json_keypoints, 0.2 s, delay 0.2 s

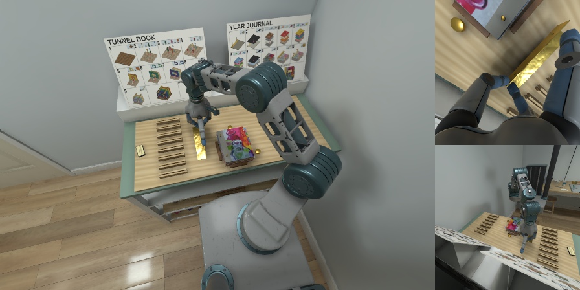R 545 141 78, -2 0 -100, -2 100 0, 0, tips 0 -7 157, 120 0 141, 0 11 157, -121 0 141. Base. Head -10 58. Camera 8 151 740, 52 -9 -85, -17 -99 0
{"arm": {"points": [547.3, 141.1, 197.5, 544.9, 131.0, 77.6, 544.5, 151.0, 77.6], "thumb": [0.0, -7.3, 157.3], "index": [119.9, 0.0, 141.0], "middle": [0.0, 11.3, 157.3], "ring": [-120.9, 0.0, 140.9]}, "base": [0.0, 0.0, 0.000], "head": [-0.173, 1.013]}

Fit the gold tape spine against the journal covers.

{"arm": {"points": [526.7, 140.3, 228.3, 529.5, 130.6, 108.3, 529.1, 150.6, 108.4], "thumb": [0.0, -5.4, 157.4], "middle": [0.0, 9.9, 157.1], "ring": [-120.1, 0.0, 141.6]}}
